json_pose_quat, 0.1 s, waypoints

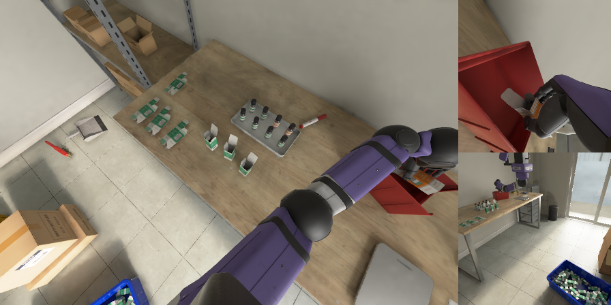R 702 -327 918, -13 -49 -86, 97 -23 -2, 28, tips 15 24 122, 21 68 123, 4 68 122, -13 67 120, -27 63 108. Base. Camera 243 36 1392, 28 23 -93, 64 -76 0
{"arm": {"position": [0.702, -0.327, 0.918], "rotation": [0.154, 0.756, 0.600, -0.212], "gripper": 0.028, "thumb": [0.015, 0.024, 0.122], "index": [0.021, 0.068, 0.123], "middle": [0.004, 0.068, 0.122], "ring": [-0.013, 0.067, 0.120], "little": [-0.027, 0.063, 0.108]}, "base": [0.000, 0.000, 0.000]}

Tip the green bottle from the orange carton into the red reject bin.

{"arm": {"position": [0.703, -0.340, 0.895], "rotation": [0.192, 0.679, 0.629, -0.324], "gripper": 0.014, "thumb": [0.015, 0.034, 0.119], "index": [0.021, 0.062, 0.122], "middle": [0.004, 0.066, 0.122], "ring": [-0.012, 0.065, 0.120]}, "base": [-0.001, 0.000, 0.000]}
